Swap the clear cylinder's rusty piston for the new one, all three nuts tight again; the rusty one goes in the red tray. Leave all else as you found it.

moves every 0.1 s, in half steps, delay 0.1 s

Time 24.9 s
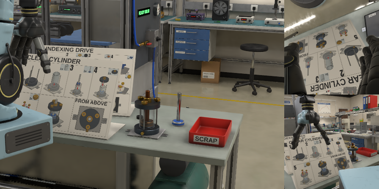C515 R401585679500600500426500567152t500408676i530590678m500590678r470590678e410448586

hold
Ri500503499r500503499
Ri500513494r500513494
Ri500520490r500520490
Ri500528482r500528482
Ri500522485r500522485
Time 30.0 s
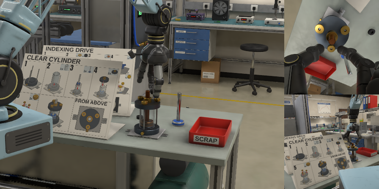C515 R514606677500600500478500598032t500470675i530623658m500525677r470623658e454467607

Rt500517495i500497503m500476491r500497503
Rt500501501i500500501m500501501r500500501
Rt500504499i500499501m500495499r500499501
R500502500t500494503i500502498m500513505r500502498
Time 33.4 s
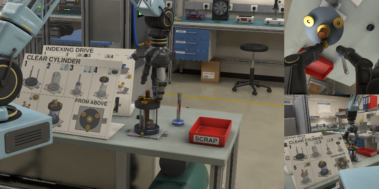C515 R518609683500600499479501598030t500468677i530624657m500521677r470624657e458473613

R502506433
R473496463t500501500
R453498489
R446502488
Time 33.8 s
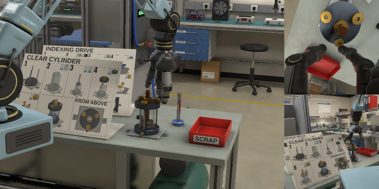C515 R522611674500600500479500598027t500476676i530625657m500526679r470625657e459470607

R461498518m500488498
R476500557m500487497
R500500561
R521502534m500499500
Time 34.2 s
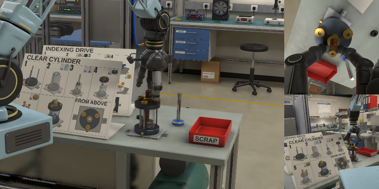C515 R514611676500600500478500598026t500475676i530625657m500524678r470624657e456469609

R542500525m500502501
R552504525t500508498m500503501
R543506488t500513497
R527504440t500515496
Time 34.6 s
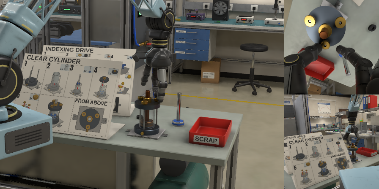C515 R518610682500600499479501598034t500464678i530625657m500521678r470625657e459473612

R499498433
R473496463t500501500
R453500489t500497501
R446502488m500492498
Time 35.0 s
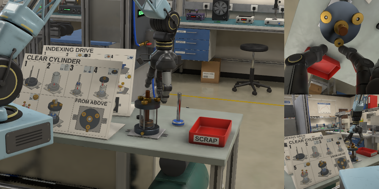C515 R522611674500600501479499598025t500479675i530624657m500527679r470624657e459470607

R461500518m500488497
R478500557m500487496
R500500561m500493498
R521502534m500499500
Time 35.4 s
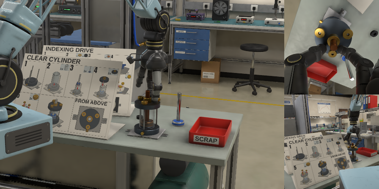C515 R513611678500600500478500598023t500475676i530624657m500522678r470624657e456469609

R542500525m500503501
R552504525t500509498
R543506488t500513498
R527502440t500515497
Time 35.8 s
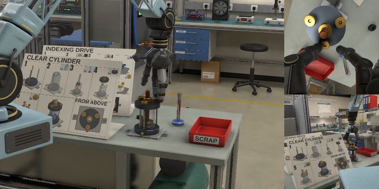C515 R518610682500600499479501598034t500464678i530624657m500521677r470624657e460473612

R499498433t500509498
R473498463t500501499
R453502489t500497500
R446502488m500493499
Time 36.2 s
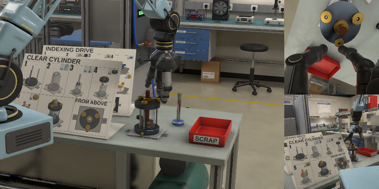C515 R522611674500600501479499598027t500478675i530624657m500529679r470624657e459470607

R461498518m500488498
R477500556t500499501m500487498
R500502561m500493498
R521502534m500499500
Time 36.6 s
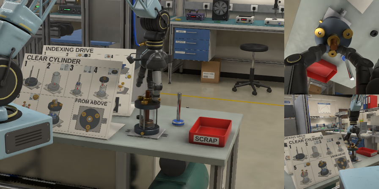C515 R514610676500600500478500598026t500475675i530624657m500524678r470624657e456469609

R542500525t500505499m500502500
R552502525t500509498m500503501
R543504488t500514497
R527500440t500515496
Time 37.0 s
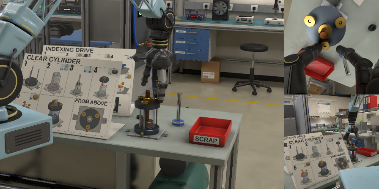C515 R518611682500600499479501598034t500464678i530624657m500521678r470624657e460473612

R500498432
R473498463t500501500
R451502487t500497501
R443502488m500493498
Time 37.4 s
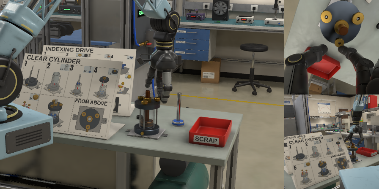C515 R522611674500600501479499598027t500478675i530624657m500529680r470624657e460470607

R461498518m500488497
R478500557m500487496e490514535
R500502561m500493498
R521502534m500499500
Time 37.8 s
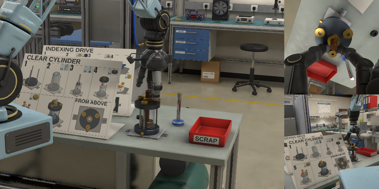C515 R513611678500600500478500598024t500475676i530624657m500522678r470624657e456469609

R542498525t500505499m500503501
R551502525t500509498
R543502488t500514497
R527500440t500516496
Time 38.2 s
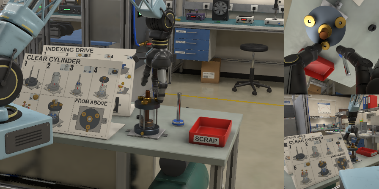C515 R518611682500600499479501598034t500464678i530624657m500521678r470624657e459473612

R502498433
R473498463t500501500
R451502487t500497501
R443502488m500493499
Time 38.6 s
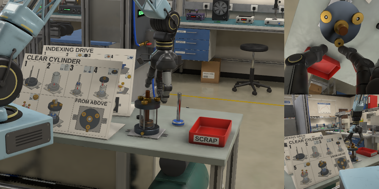C515 R522611674500600501479499598024t500479675i530624657m500526679r470624657e459470607

R461500518m500488498
R478500557m500487497
R500502561m500493498
R521500534m500500499
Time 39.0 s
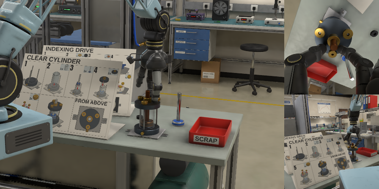C515 R513611678500600500478500598023t500476676i530624657m500522678r470624657e456469609

R542498525m500503501
R552500528t500509498
R538502504t500514497
R521500470t500516496
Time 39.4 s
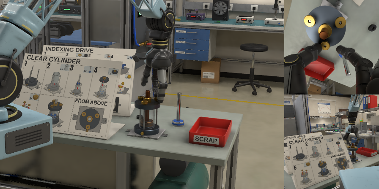C515 R520611683500600499479501598034t500465678i530624657m500522678r470624657e460473612

R510498462t500512497
Rt500504499
Rt500498501
Rt500495501
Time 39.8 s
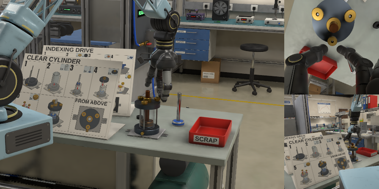C515 R522611679500600500478500598020t500480674i530624657m500523678r470624657e461472610

hold
hold
R505500484
R506500467
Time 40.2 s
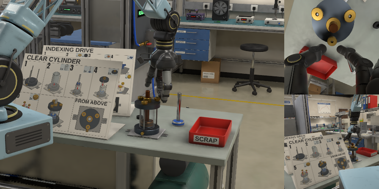C515 R522611679500600500478500598024t500476675i530624657m500523678r470624657e461472610

R491500470
R467500484
R452500490
R444502487m500494498
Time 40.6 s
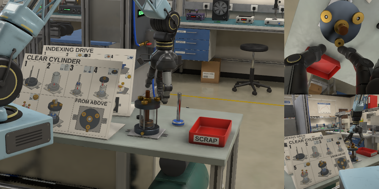C515 R522611674501600501479499598030t500475676i530624657m500528680r470624657e459470607

R459500516m500488497
R477502556m500487496
R500500561m500493498
R523500536m500499500
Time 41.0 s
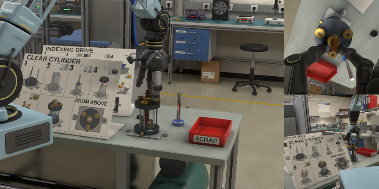C515 R513611678500600500478500598025t500475676i530624657m500522678r470624657e456469609

R542498525t500505499m500502501
R552502525t500510498
R541502486t500515498
R525500438t500516497
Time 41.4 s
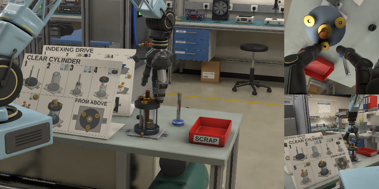C515 R518611682500600499479501598035t500464678i530624657m500521678r470624657e460473612

R500496432
R474498465t500501499
R454502487t500497501
R446502488t500496501
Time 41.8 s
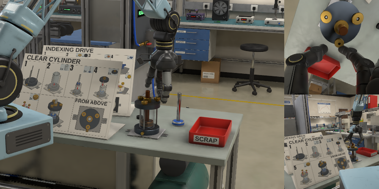C515 R522610674500600501479499598025t500479675i530624657m500527679r470624657e460470607

R459500516m500488498
R477500556m500487497
R500502561m500493498
R523500536m500499500
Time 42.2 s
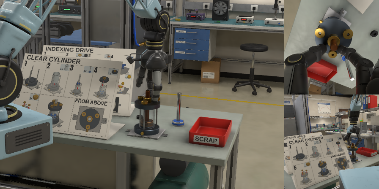C515 R513611678500600500478500598023t500476676i530624657m500522678r470624657e456469608

R542498525m500502501
R552500525t500509498m500503501
R541502486t500514496
R527500440t500516496
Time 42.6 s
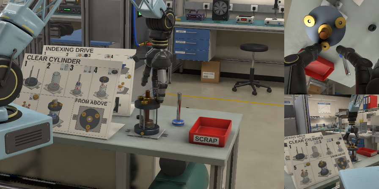C515 R520611683500600499479501598034t500465678i530624657m500522678r470624657e460473612

R502498433t500510497
R473498463t500501500
R451502487t500497501
R443502488m500493498
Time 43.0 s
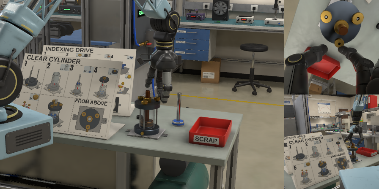C515 R522611674500600501479499598025t500479675i530624657m500526679r470624657e460470606

R461500518m500488497e476496517
R480500558m500488497e490512538
R500502561e504520537
R521500534m500499500e517520521
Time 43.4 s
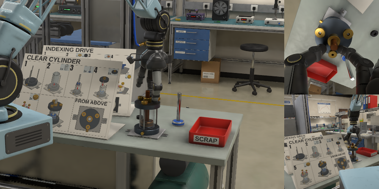C515 R513611678500600500478500598023t500475676i530624657m500522678r470624657e455469609

R542500525m500502501
R549502525t500509498m500503501
R541504486t500514497
R526500437t500515497
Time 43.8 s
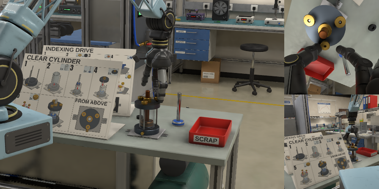C515 R520611683500600499479501598033t500465678i530624657m500521678r470624657e459473613

R500498432
R473498463t500501500
R453502489t500497501
R441502487
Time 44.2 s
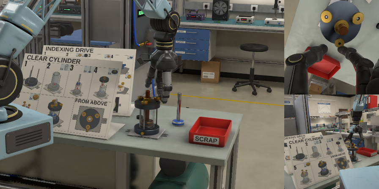C515 R523610674500600501479499598023t500479675i530624657m500525679r470624657e459470607

R461498508m500488497
R486500534500502500500m500487497
R504502537499510502500m500491498
R513502513499522502500m500499500
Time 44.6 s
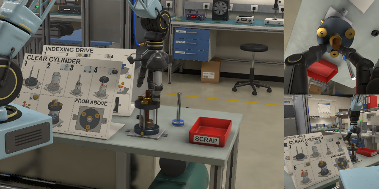C515 R514611676500600500479500598024t500476676i530624657m500523678r470624657e456469608

R518500496500528500500m500502501
R515502497500526500500
R507500501500516500500
R503500500m500501500
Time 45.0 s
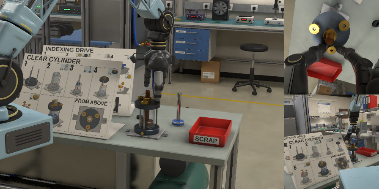C515 R517611678500600500494500600023t500475676i530624657m500522678r470624657e456470610

hold
hold
Rt500504500m500496500
Rt500505500m500495500
Rt500506500m500495500
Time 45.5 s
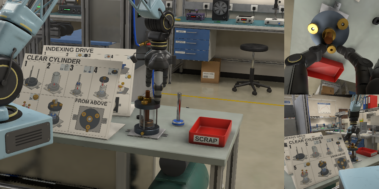C515 R517611678500600500498500600022t500476676i530624657m500521678r470624657e456470611

Rt500503499m500496498
Rt500507497i500497503m500488495r500497503
Rt500512495i500493506m500481492r500493506
Rt500513495i500491508m500480492r500491508
R500496500t500514495i500492507m500480492r500492507
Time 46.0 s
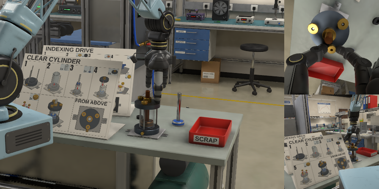C515 R517611678500600500498500600017t500479676i530620661m500519678r470620661e456470611

R500496500500496500500i500492506r500492506
R500496500500490500500i500492505r500492505
R500496500500480500500i500494504r500494504
R500496500500468500500i500494504m500480492r500494504
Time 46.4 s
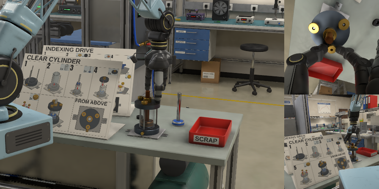C515 R517611678500600500493500600017t500479676i530610669m500519678r470610669e457470610

R500496500500462500500i500492505r500492505
R500498500500460500500i500494503r500494503
R500498500500466500500
R500498500500476500500i500498501r500498501
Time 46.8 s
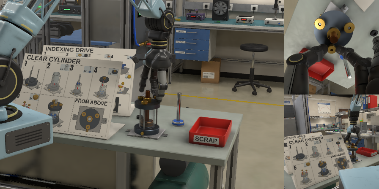C515 R517610678500600500468500595017t500479676i530602673m500519678r470602673e459470608

R500496500500486500500i500496502r500496502
R500494500
R500484503500500500500
R499470507500506500500i500497501r500497501
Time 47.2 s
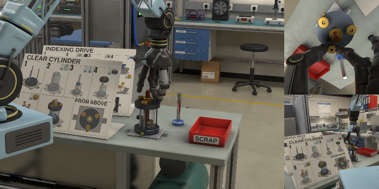C515 R517610678500600500459500591017t500479676i530599675m500519678r470599675e459470607

R503468522500514500500
R505480545500524500500
R508500565500532500500i500498501r500498501
R505516572500536500500
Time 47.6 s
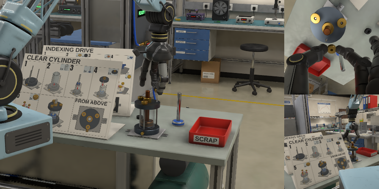C515 R518605682500600500468500595017t500479676i530596676m500519678r470596676e458470609

R503524568500540500500
R499530563500542500500
R497532559501542498500
R494536553501540498500
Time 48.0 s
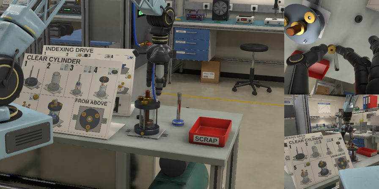C515 R519610697499600499499501600017t500479676i530595676m500519678r470595677e459477620

R492538549501540498500
R490542545501540498500
R486546540501540498500
R481550534501540498500
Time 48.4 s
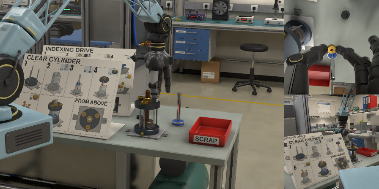C515 R517618707500600499527501596017t500479676i530595677m500519678r470595677e458485630

R480558525500542500500
R478566518502542501500
R483572509503538500500
R486576502501534498500
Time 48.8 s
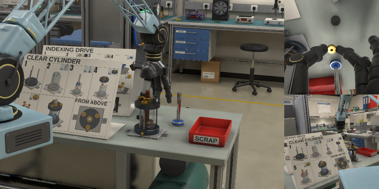C515 R513628712500600499551501586017t500479676i530595677m500519678r470595677e456491638

R491566498501526498500
R496550499500516500500
R500528500
R500512500500502500500
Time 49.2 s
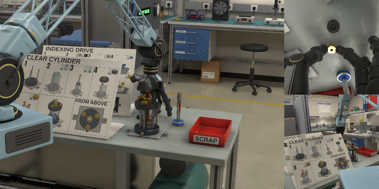C515 R511642712500600499567501574017t500479676i530595677m500519678r470595677e456498644

hold
hold
R500502500t500510496m500485494
R500500500t500503499m500495499
Rt500499500m500501500
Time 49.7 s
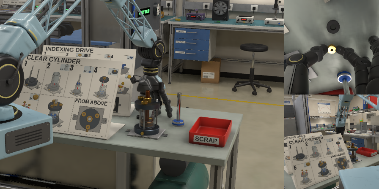C515 R511643712500600499567501574017t500479676i530595677m500519678r470595677e456498644

hold
Rt500499500
Rt500499500m500500499
Rt500496500m500502500
R500498500t500493500i500510495m500505500r500510495
